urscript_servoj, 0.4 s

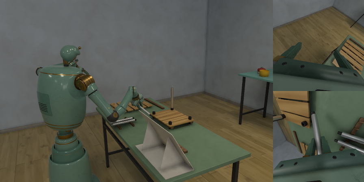R joints 25 28 1 108 64 -109 -44, 548 -352 137, 52 4 -85, -85 6 -52, 21. L joints 78 82 -57 126 -154 85 34, 533 407 364, 77 16 -61, 20 -98 -1, 110. Torso joints 285. Base. Camera -896 -1576 828, 72 63 -28, 65 -76 -4
servoj([0.4347, 0.4828, 0.0130, 1.8856, 1.1242, -1.9083, -0.7642]) # right
rq_move(207) # right
servoj([1.3668, 1.4343, -1.0023, 2.2051, -2.6815, 1.4766, 0.5941]) # left
rq_move(0) # left
set_torso([0.285])
set_base([0.000, 0.000, 0.0000])

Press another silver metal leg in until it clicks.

servoj([0.5337, 0.4699, 0.1151, 1.7292, 1.1962, -1.8653, -0.6393]) # right
rq_move(230) # right
set_base([0.000, 0.000, -0.0001])
